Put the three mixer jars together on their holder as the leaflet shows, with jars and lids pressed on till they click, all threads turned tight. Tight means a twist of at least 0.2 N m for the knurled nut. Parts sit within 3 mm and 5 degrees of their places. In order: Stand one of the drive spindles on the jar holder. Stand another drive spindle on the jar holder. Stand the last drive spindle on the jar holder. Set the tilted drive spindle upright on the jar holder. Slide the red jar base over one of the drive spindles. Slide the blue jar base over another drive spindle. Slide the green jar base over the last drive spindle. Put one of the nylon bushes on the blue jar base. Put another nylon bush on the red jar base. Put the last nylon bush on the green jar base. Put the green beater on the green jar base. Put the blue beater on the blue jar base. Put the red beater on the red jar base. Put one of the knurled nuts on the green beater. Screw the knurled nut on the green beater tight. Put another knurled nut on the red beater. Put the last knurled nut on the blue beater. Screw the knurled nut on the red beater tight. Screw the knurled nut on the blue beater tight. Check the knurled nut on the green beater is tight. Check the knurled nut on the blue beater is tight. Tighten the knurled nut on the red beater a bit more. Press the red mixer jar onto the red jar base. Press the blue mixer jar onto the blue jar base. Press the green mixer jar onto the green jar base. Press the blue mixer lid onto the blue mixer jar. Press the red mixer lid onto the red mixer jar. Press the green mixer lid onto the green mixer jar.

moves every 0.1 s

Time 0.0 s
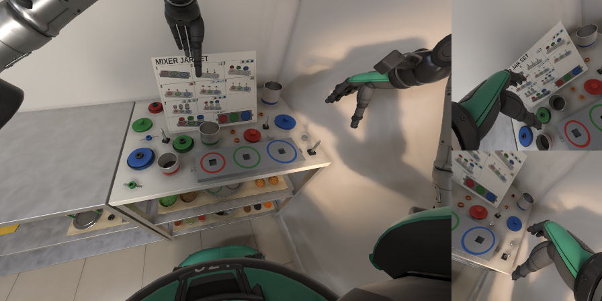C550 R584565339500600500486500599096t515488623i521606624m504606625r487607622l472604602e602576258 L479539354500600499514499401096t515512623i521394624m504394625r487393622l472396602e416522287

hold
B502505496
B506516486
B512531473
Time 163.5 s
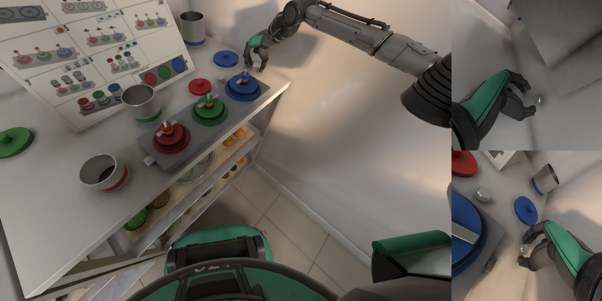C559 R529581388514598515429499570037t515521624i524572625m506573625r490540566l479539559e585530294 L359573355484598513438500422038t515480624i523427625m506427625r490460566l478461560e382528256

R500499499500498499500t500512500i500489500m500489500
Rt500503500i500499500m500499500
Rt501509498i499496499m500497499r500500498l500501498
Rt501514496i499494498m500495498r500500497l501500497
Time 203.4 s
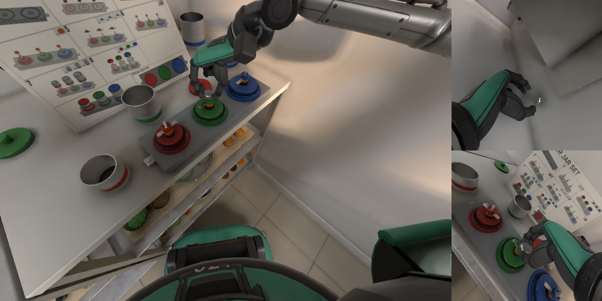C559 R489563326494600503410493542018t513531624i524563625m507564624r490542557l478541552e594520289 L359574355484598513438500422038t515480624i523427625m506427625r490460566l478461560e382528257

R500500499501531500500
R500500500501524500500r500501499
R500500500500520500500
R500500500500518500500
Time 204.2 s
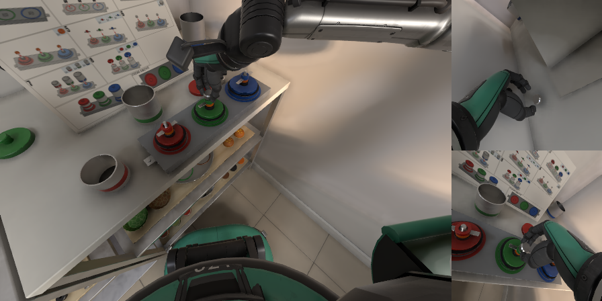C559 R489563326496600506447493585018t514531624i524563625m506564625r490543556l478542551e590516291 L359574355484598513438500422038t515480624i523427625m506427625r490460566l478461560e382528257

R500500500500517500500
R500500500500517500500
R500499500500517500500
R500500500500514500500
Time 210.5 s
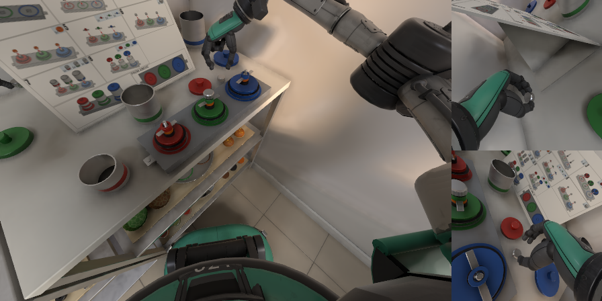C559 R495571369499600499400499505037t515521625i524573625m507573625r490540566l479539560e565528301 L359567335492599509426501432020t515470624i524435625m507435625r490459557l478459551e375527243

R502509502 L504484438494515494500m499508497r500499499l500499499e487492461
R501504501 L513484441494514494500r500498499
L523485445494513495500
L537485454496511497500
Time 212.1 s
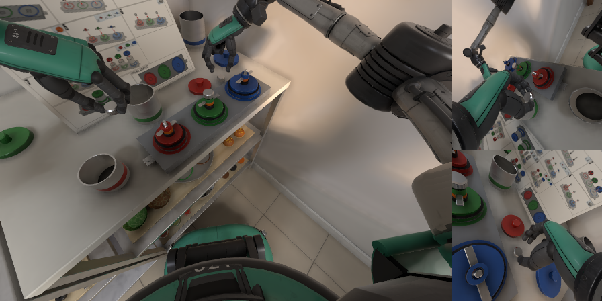C559 R495573370500600500400500504037t515521625i524573625m507573625r490540566l479539560e563529302 L445552302496598517402500478019t515469624i524435625m506435625r490457556l478459551e370523228

L559496498503506500500
L548498499502505500500
L535503499502503500500
L521507500
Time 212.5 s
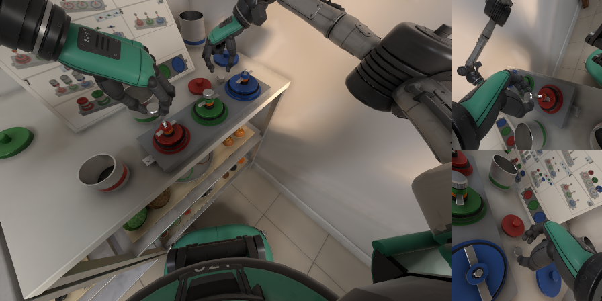C559 R495573370500600500400500504037t515521625i524573625m507573625r490540566l479539560e563529301 L464553302496598520401500484019t515469624i524435625m506435625r490457556l478459551e375523243

L509509500t500491498i499505499m501506498
L502509499
L499507499
L499504500i499504499
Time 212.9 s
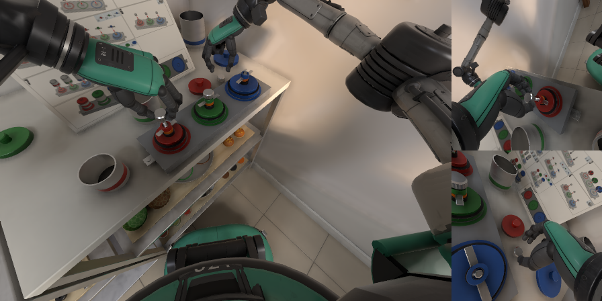C559 R495573370500600500400500504037t515521625i524573625m507573625r490540566l479539560e563529302 L465556302497598521401500483020t515470624i524435625m507435625r490457556l478459551e375525244

L500502500
hold
hold
hold
L499500500499500500500
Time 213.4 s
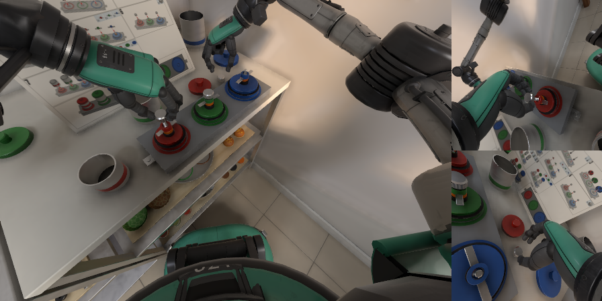C559 R495573370500600500400500504037t515521625i524573625m507573625r490540566l479539560e563529302 L465557302497598521401500483020t515470624i523435625m507435625r490457556l478459551e375525244

L499502500497500499500
L499502501496500498500
L499502501497500498500e500497499
L499502501497500499500e500498500
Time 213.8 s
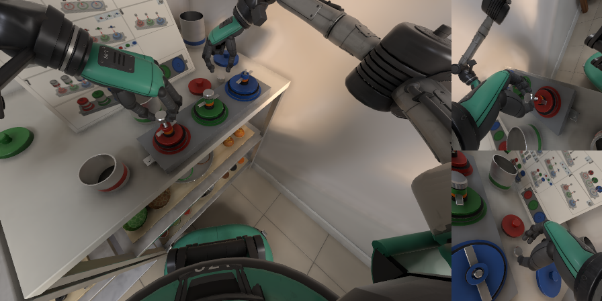C559 R495573370500600500400500504037t515521625i524573625m507573625r490540566l479539560e563529301 L465558302499599516401502484020t515470624i523435625m507435625r490457556l478459551e375525244

L499502500497500499500t502489497
hold
hold
hold
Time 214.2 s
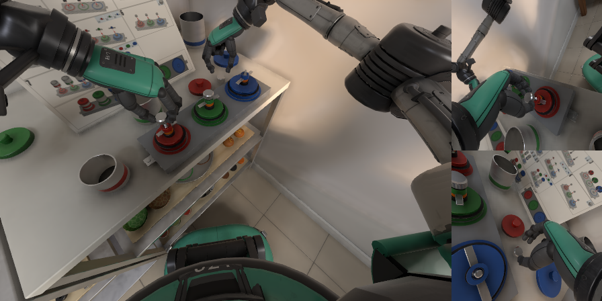C559 R495573370500600500400500504037t515521625i524573625m507573625r490540566l479539560e563529302 L464559303500599514401502483020t516470624i523435625m507436625r490457556l478459551e375525245

hold
hold
L500502500
L500505500
L500506500500500499500
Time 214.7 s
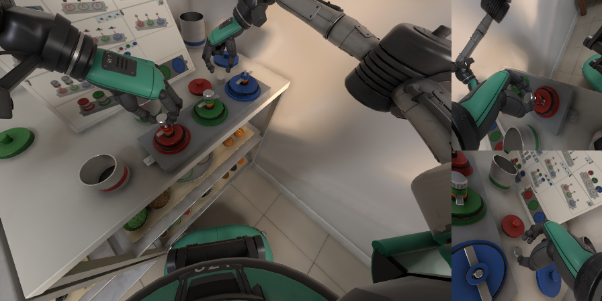C559 R495573370500600500400500504037t515521625i524573625m507573625r490540566l479539560e563529302 L464560303500599514401502484020t516470624i523435625m507436625r490457556l478459551e375526244

L500505500
L500503500
hold
hold
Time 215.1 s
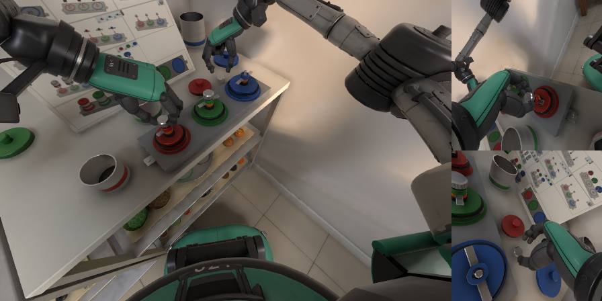C559 R495573370500600500400500504037t515521625i524573625m507573625r490540566l479539560e563529302 L464561303501599514401503483020t516470624i523435625m507436625r490457556l478459551e375526244

R501508500501500499500
R501516500
R501519500
R501516500
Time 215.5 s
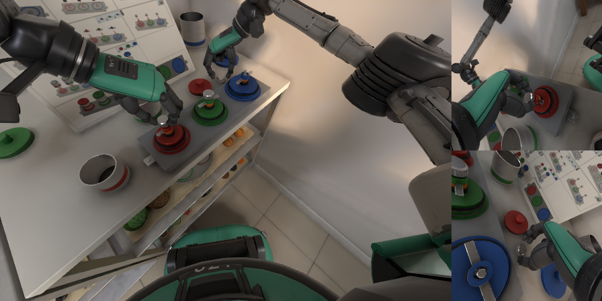C559 R496579370500600500400500504037t515521625i524573625m507573625r490540566l479539560e563532301 L464561303501599514401503483020t516470624i523435625m507436625r490457556l478459551e375526244

R500511500 Lt500490497m499506498
R500508500
hold
hold
R501499499500499500500t500504500i500497500m500497500 L500500500499500500500
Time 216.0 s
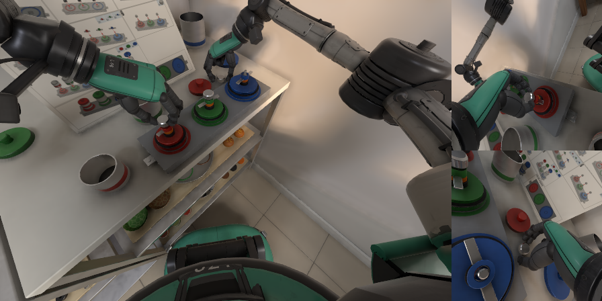C559 R496582370500600501400500504037t515521625i524573625m507573625r490540566l479539560e563533301 L464561303501599514401503483020t515470624i523435625m506436625r490457556l478459551e375527244

R501497499500498500500t500509500i500491500m500492500
Rt500503500i500496500m500497500 L500500500
Rt500507498i499497499m500497499r500500499l500500499
Rt500502500i500497500m500498500r500500501l501500500
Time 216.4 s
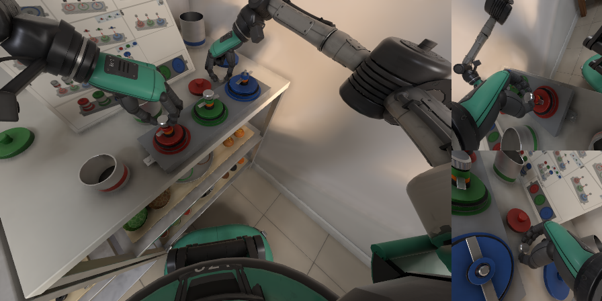C559 R496581370501600501400500503026t515527624i524567625m507568625r490540566l479539559e563533301 L464561303501599513401503484020t515470624i523435625m506436625r490457556l478459551e375526244

R500499499t500504500i500496500m500496500r500500501
Rt500498500i500501500m500496500
Rt500501500i500499500m499500500
Rt501508498i499496499m500498499r500500499l500500499
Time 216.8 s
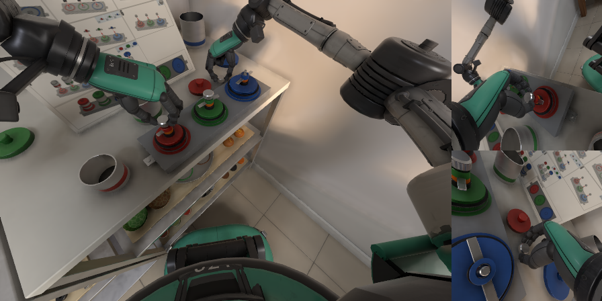C559 R496581370500600501400500503024t515527625i524566625m507565625r490540566l479539560e563533301 L464561303501599513401503483020t515470624i523435625m506436625r490457556l478459551e375526244

R500497500500499500500t501515496i499493498m500496498r500500497l500500497
R500485500500497500500t501510498i499495499
R501471499500493500500t501511497i499494498m500495498r500500497l501500497
R505461494500484500500t501511497r500500497
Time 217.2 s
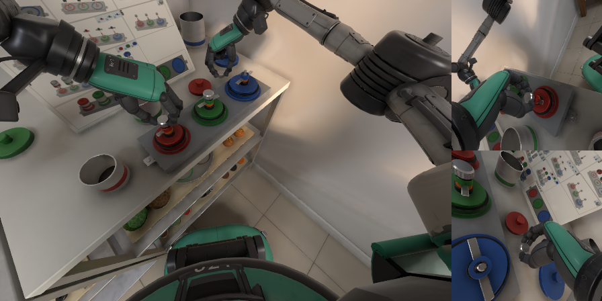C559 R496575370500600501400500498021t515529624i524564625m507565625r490540563l479539557e562531302 L464561303501599513401503483020t515470624i523435625m506436625r490457556l478459551e375526244

R510458489500476500500t501512497l500500498
R518461483500471500500t501513496m499494498r500500497l500500498e490478501
R524466477500470500500t502514496i499493499m499493498l500500498e501481501
R529472473499472500500t502516495i499492498r500500497l500501498
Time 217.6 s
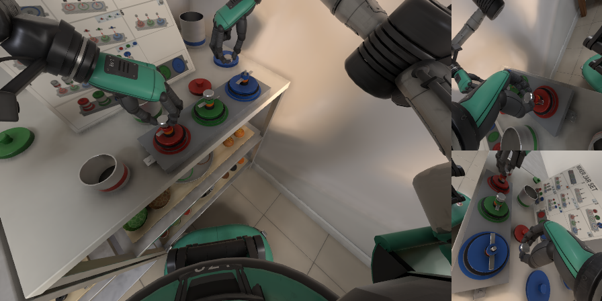C559 R503559363500600501408500460020t515530624i524565625m506565625r491540560l479539554e559522302 L464561303501599513401503483020t515470624i523435625m506436625r490457556l478459551e375526244

R530478472499474499500m500492497l500501498 Lt499490498
R525486477499479499500i499491497r499501498
R517494483499485499500l500501499
R509504491499492500500
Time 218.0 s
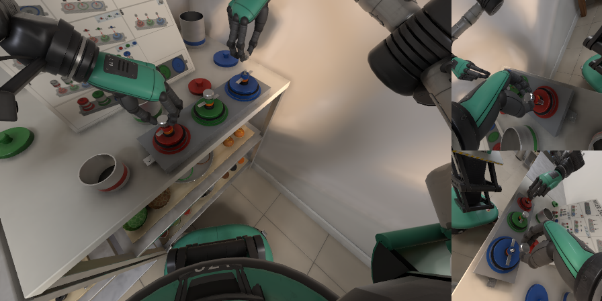C559 R513552354500600501424500434019t514530624i524564625m506565625r490541557l479540552e566521301 L464561303501599513401503483020t515470624i523435625m506436625r490457556l478459551e375526244

R504509496r500501499l500501499
R502509499
R500506500500500499500 Lt500489497m500506497
Rr500502499 Lt500487496i500505499m500507497
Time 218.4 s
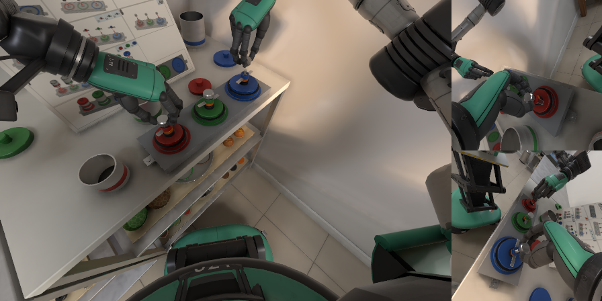C559 R514556353500600500426500433019t514530624i524564625m506565625r490541557l478541551e568523301 L464561302501599513401503483020t515470624i523435625m506436625r490457556l478459551e375526244

Lt500490497i500504499m500506498
R500500500
hold
Li499504499
R500500499
R501501499500500501500
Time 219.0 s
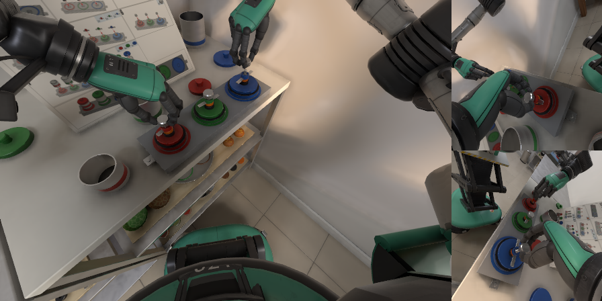C559 R514556353500600500426501433019t514530624i524564625m506565625r490543556l478541551e567523301 L464561303501599513401503483020t515470624i524435625m506435625r490457556l478459551e375526244

R502503500499500502500
R502505501498500502500
R501506501497500502500
R501504500
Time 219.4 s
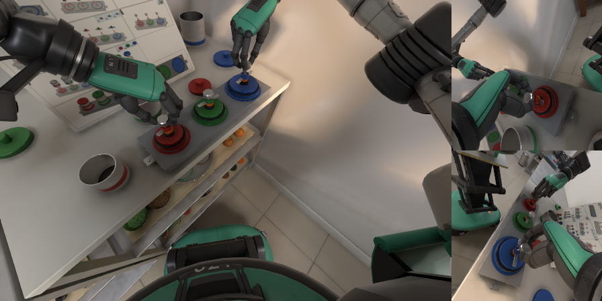C559 R514558353497600497426496433019t514530624i524564625m506565625r490543556l478541551e567524301 L464561302501599513401503483020t515470624i523435625m506435625r490457556l478459551e375526244

R500502500499500501500
R500500500
hold
hold
R500502499
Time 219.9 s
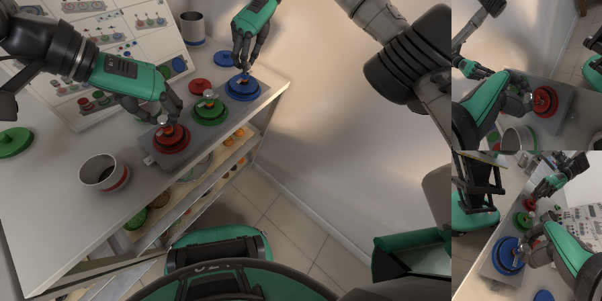C559 R514559353497600497426496433019t514530624i524564625m506565625r490543556l478541551e567525301 L464561303501599513401503483020t515470624i523435625m506435625r490457556l478459551e375526244

R500505499
R500506500
R500506500
hold
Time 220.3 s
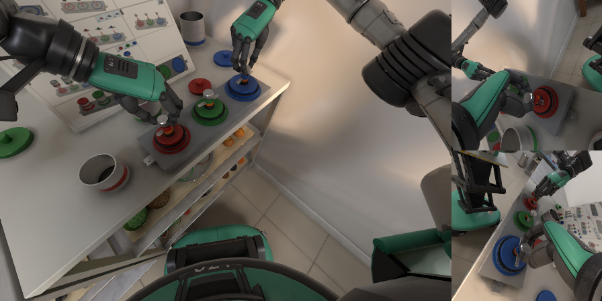C559 R514561353497600497426495433019t514530624i524564625m506565625r490543556l478541551e568526301 L464561303501599513401503483020t515470624i523435625m506435625r490457556l478459551e375526244

hold
R500501500500510499500t503517495i498491497e514500496 L500500500500510500500
R500501500500523499500 L500501500500521500500
R501501500500537500500 L500501501501532501500t501489497i499505499m500507497
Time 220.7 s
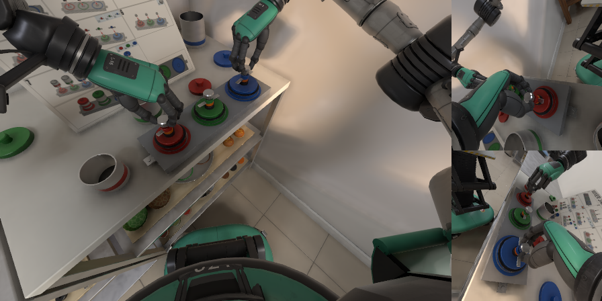C559 R514561353497600498413497450019t514530624i524563625m506565625r490543556l478541551e573526300 L465561302503599513400503503020t515470624i523435625m506435625r490457556l478459551e376527246

R501501500500546500500e553505478 L500501502501541501500t501487496i499506498m500508496e515505528
R500501499500551501500 L500501502500547500500t501485495i499507498m500509496
R500501499500553501500 L500501501500548500500t500484495i499508498
R500501500500553501500 L500501501500547501500e528502536
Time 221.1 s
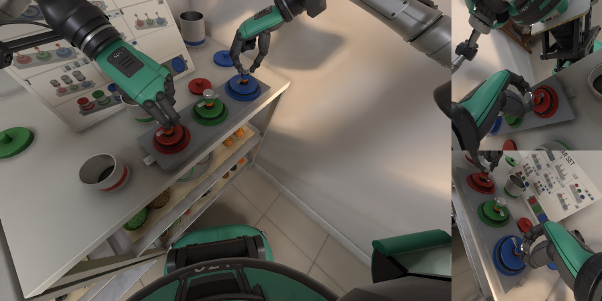C559 R514561352497600500402497522019t514530624i524563625m506565625r490543556l478541551e593527290 L465561303511599509424503564019t516470624i523435625m506436624r490457556l478459551e384530259

R500501500500551500500 L500501501500544501500
R499501500501550500500 L500501501500535501500
R499502500501549500500e507488494 L500501501500526501500
R499502500500550501500 L500501501500516501500
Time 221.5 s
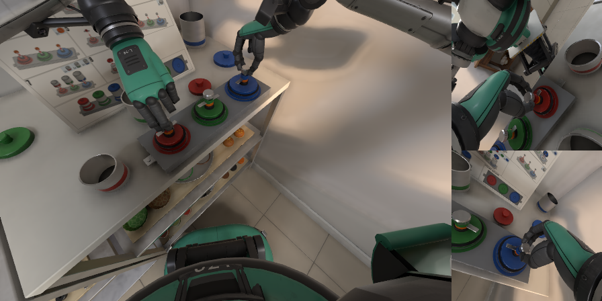C559 R514561352498600503441496581019t514530624i524563625m506565625r490543556l478541551e601523284 L465561303513599503461502592019t516470624i523435625m506436624r490457556l478459551e394530270

R499501501500552500500 L500501500
R499501501500552500500
R499502501500551500500e469491521
R499501501500544499500
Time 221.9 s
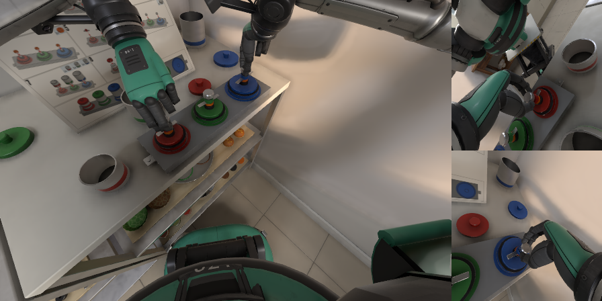C559 R514561352499600504510496599019t514530624i524563625m506565625r490543556l478541551e593520290 L465561303513599503464502593019t516470624i523435625m506436624r490457556l478459551e395530271

R500501501500534499500
R500501501500521499500
hold
L500501500500500500500
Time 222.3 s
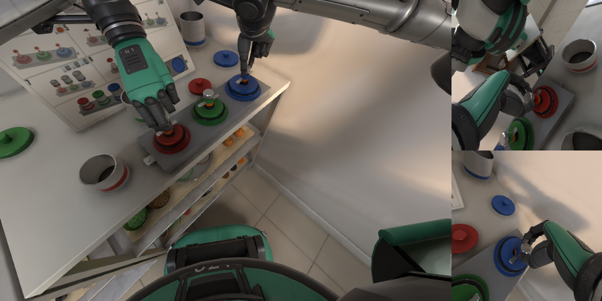C559 R514561352501600505534495594019t514530624i524563625m506565625r490543556l478541551e585519295 L465561303513599503464502593019t515470624i523435625m506436624r490457556l478459551e395530271

hold
Rt504516496i499492498 Lt500485496i499506498m500507498
Rt502507498i499496499m500497499 L500501500500499500500t500493498i500503499m500503499
R500500499500498500500t500499500i500501500m500501500 L500501500500497500500t500501500i500499500m500500499
Lm500499500
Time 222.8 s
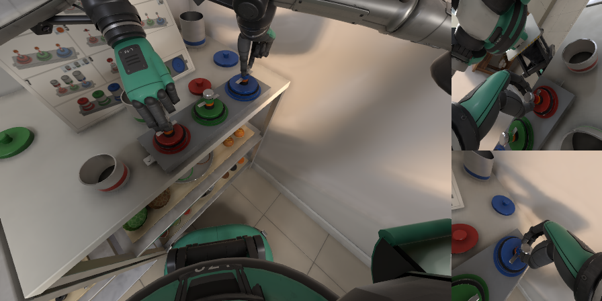C559 R514561352500600505533495594021t513529624i524564625m506565625r490543556l478541551e585518294 L465561303513599503462503593021t515471624i524435625m507435624r490457556l478459551e395530271

R501500499500498500500t500499500i500502500m500502500 L500501500500498501500t500501500i500498500m500499500
R501500500500494500500t500498500i500502500m500502500 L500500500500494500500t500502500i500498500m500498500
R500500500500486500500t500497500i500503500m500503500 L500500500500487499500t500503500i500497500m500497500e490498491
R500499500500474500500t500497500 L499500500499475498500m500497500
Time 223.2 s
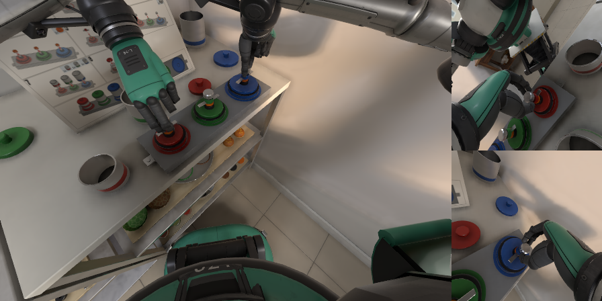C559 R514561352500600505523495597026t513526624i524567625m506568625r490543556l478541551e588519293 L465561303513599504453503588026t515473624i524432625m507433624r490457556l478459551e393530269

R501499499500461500500t500497500m500501500e530503481 L499499499499464498500t500503500m500499500r500500501l500500501
R502500499500452501500t501498500i500502500r500499502l501498503 L500499499498456498500m500499500r500502504l500501503
R502499499500448501500m500501500r500498506l500498505 L500498499497452497500r500501503l501503504
R502499500500449501500t501499500r500499504l500499504 L500499499497452497500t500501500i500499500r500502506l501502505e473495460
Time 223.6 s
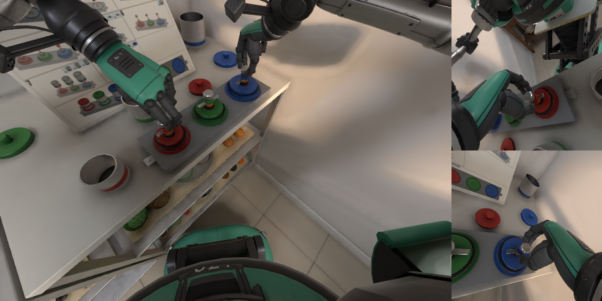C559 R514562352497600504469496595031t514524624i524569625m506569625r490542557l479540553e599522285 L465562303511599508416505554030t515476624i524431625m507431624r490458558l478459553e382531256

R501499501500451501500r500497504l500500502 L500499499497454497500m500499500r500500504l500501503
R501499501501452502500r500498504l500500502 L500499499497455497500m500499501r500500504l500500502
R501499501501452502500e491508508 L500499499496455497500r500500502l501500502
R501499501500451501500 L501499499495454498500r500500502l501500502
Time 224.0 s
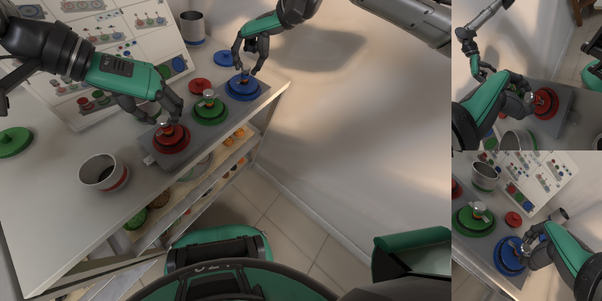C559 R514561352494600501410495544032t514523624i524570625m506570625r490539564l478539557e600525285 L464561303508599510402509481032t515476624i524430625m507430625r490459564l478461557e374527242

R500499502501448501500r500501501l501500502 L501499499494454498500
R499500501501447501500i500501500r500501501 L501499500494456498500r500501501l500500502
R499500501501447501500r500501501e450499526 L500500500495464498500r500501501
R499499501501451501500r500500501l500500501 L500500500497475499500
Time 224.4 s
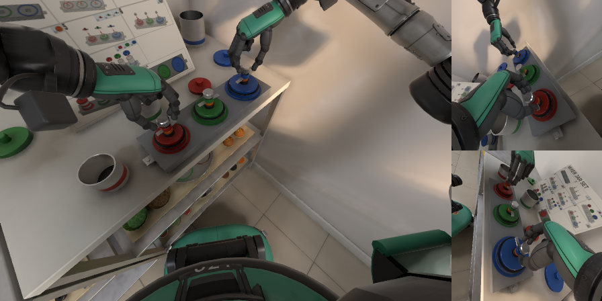C559 R514561352494600497405493471032t514523624i524570625m506570625r490540565l479539559e583528295 L465561302504600506432508427032t515476624i524430625m507430625r490460565l479461560e373525239

R499499500501461501500 L500499500499487500500
R500500499501472500500
R500500500501486499500
hold
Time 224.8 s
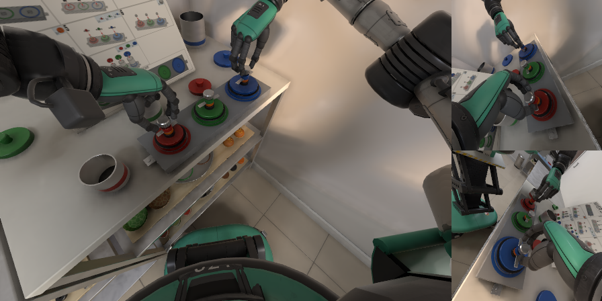C559 R514561352494600495425492434032t514523624i524571625m506570625r490540566l479539559e569526301 L465561303504600506441507420032t515476624i524430625m507430625r490460566l479461560e374525240

R501500500500500499500
R501499500
hold
Rt501503500i500497500m500497500 Lt500497500i500502500m500504500
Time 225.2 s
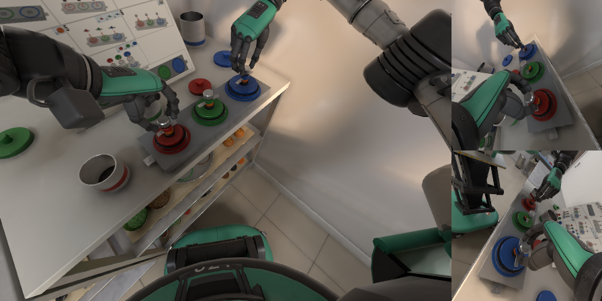C559 R514561353495600495425493434032t514523624i524571625m506570625r490540566l479539559e568526301 L465561303504600506440507420032t515476624i524430625m507430625r490460566l479461560e374525240

R500499500500501500500t501509500i500492500m500491500 L501499500499501499500t500496500i500508500m500505500
R500499500500502500500t501502500i499500500m500499500 L501499500499502499500i500509501m500505500
Rt501508498i499497499m500497499r500501498l500500499 Lt500497500i500504500m500505500
R500500500500504500500t501514496i499495498m500495497r500500497l500500497 L500499500500505500500t500499500m500501500
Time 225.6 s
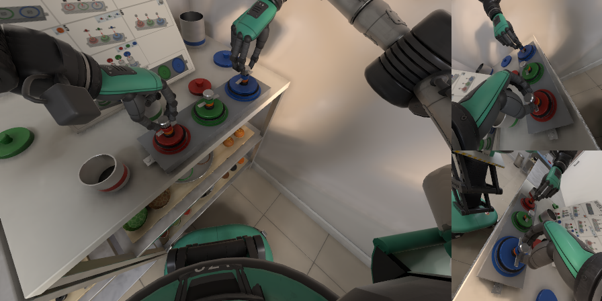C559 R514561353495600495424493436022t516529623i523567625m506566625r490540565l479539559e569526301 L465561303505600505439507421023t515473624i524436626m507436626r490460566l479461560e374525240

R500500500500513500500t501517495i499492498m500493497l501500497 L500500500500515500500t500494499i499502499m500502499r500500499l500500499
R500500499500524500500t501514496r500500497e533503491 L500501500501528500500t501489497i499505498m499504497r500500497l501500497
R501501499500534500500t502514496i499492498m500493498r500500497l501501498 L499501500501539500500t501488497m499505498
R501501499500541500500l500500498 L499500501500546500500t500487496i499506498m500505498r500500497l501499497e506504516
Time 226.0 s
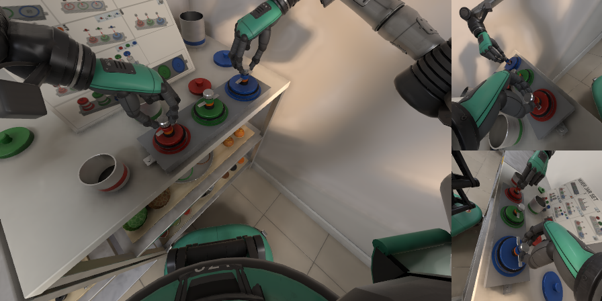C559 R514561353494600498405494469020t514531623i523565624m506565624r491540561l479540555e581527297 L465561302506600502411507456020t516471624i523436625m506436625r490460563l479461557e374526241

R500501499500547500500t503515496r500500497l500500498 L500500502500552500500t500486496i499508498m500506498r500500497l501500497
R500501499500550500500l500500498 L500500502501555500500t500485495i499509497m500507497l501500498
R500501499500550501500r500501497l500501498e535491476 L500500501501556499500r500500497l500500498e525508543
R499501499500549501500 L500501501501554500500l500500498
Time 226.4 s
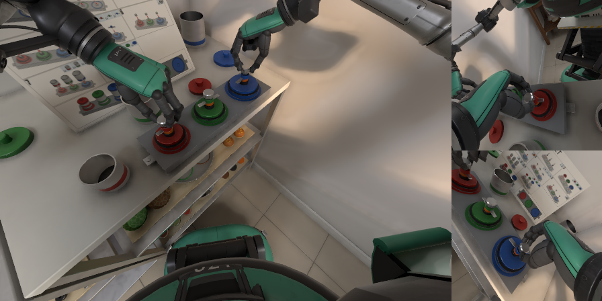C559 R515561353495600503408494539019t515531624i523565624m507565624r491541558l479540553e598526287 L465561303507600497406508532019t516471623i524437625m506437624r490460560l479461554e381529255

R499501500500548501500 L501500501500553500500t500485496i499508498r500499497l500500498
R499501500500548500500r499501499l500501499 L501500501500552501500e537500541
R499501500500549500500 L501501501501547501500
R499501500500551500500 L500500500501538501500r499499499l500499499
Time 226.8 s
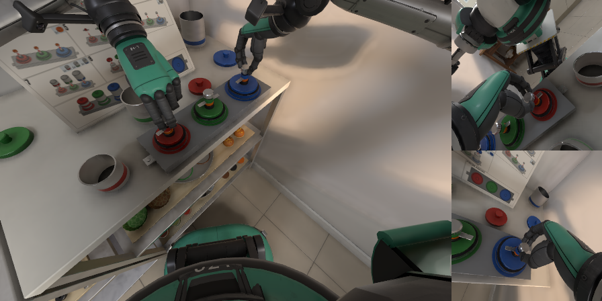C559 R514561352497600506455493589019t515531624i523565624m507565624r490541557l478542552e601521284 L465561303505600494449508586019t516471624i524437625m506437624r490459557l479461552e395530271

R499502501500552500500r500501499l500500499 L500500500500525501500
R498501502500551499500e467490523 L500500500500512501500
R499501501500545499500 Lr500499499l500499499
R499501501500536499500
